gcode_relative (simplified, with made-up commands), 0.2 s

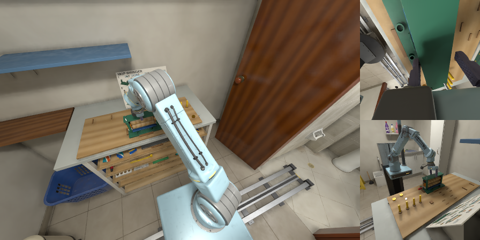R 626 196 990, 22 -1 -98, 98 1 22, 64. Base. Camera 16 156 1544, 65 -25 -72, -35 -94 0

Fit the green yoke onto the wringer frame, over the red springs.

G91 G1 X-3.4 Y0.4 Z7.4
